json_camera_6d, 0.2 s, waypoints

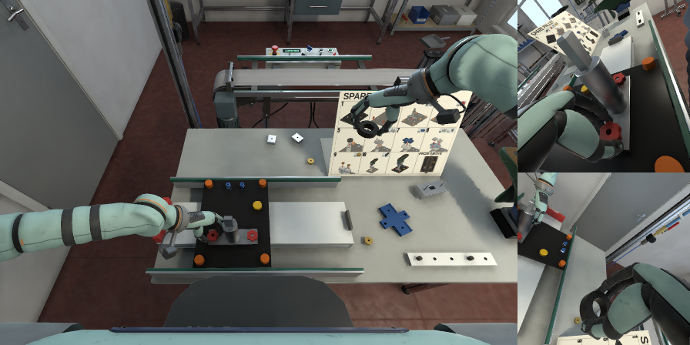R 251 -103 527, 0 57 82, -87 -41 28, 38, tips 13 13 104, 18 63 105, 3 64 105. L -129 173 638, 12 69 71, -81 48 -33, 25, tips 14 -21 105, 20 -58 105, 5 -58 105. Base. Head 0 54. Camera 717, 0 -57 -82
{"right": {"position": [0.251, -0.103, 0.527], "rotation": [-0.497, 0.716, -0.490, -0.868, -0.409, 0.283], "gripper": 0.038, "thumb": [0.013, 0.013, 0.104], "index": [0.018, 0.063, 0.105], "middle": [0.003, 0.064, 0.105]}, "left": {"position": [-0.129, 0.173, 0.638], "rotation": [0.573, 0.535, -0.621, -0.810, 0.482, -0.334], "gripper": 0.025, "thumb": [0.014, -0.021, 0.105], "index": [0.020, -0.058, 0.105], "middle": [0.005, -0.058, 0.105]}, "base": [0.000, 0.000, 0.000], "head": [0.001, 0.948]}

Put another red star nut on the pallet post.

{"right": {"position": [0.251, -0.104, 0.527], "rotation": [-0.497, 0.716, -0.490, -0.868, -0.409, 0.282], "gripper": 0.024, "thumb": [0.014, 0.030, 0.101], "index": [0.017, 0.053, 0.103], "middle": [0.004, 0.058, 0.103]}, "left": {"position": [-0.129, 0.173, 0.637], "rotation": [0.573, 0.536, -0.620, -0.811, 0.480, -0.335], "gripper": 0.029, "thumb": [0.015, -0.018, 0.105], "index": [0.020, -0.061, 0.105], "middle": [0.005, -0.061, 0.105]}, "base": [0.000, 0.000, 0.000], "head": [0.001, 0.948]}
